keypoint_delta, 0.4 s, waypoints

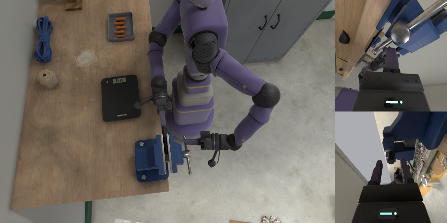R -22 773 241, 12 0 -99, 0 100 0, 41. L 71 817 181, -99 15 4, -15 -83 -53, 0. Camera 1761, -1 93 36, 100 1 0

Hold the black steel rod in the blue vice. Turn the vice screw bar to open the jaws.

R501500497499500500499500501 L497500501499496497500504501
